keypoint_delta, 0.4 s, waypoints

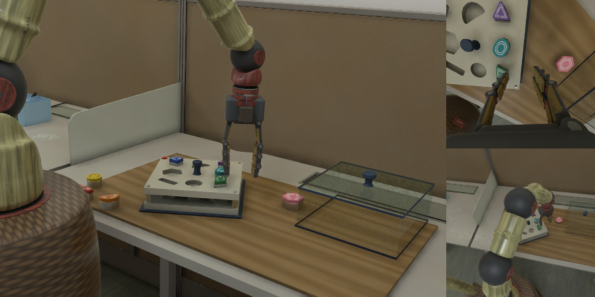R 63 444 1227, -1 100 0, 100 1 6, 56. Base. Camera 564, 1 31 95, 100 -4 0

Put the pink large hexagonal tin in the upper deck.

R624535512501500473500500527 B500500500
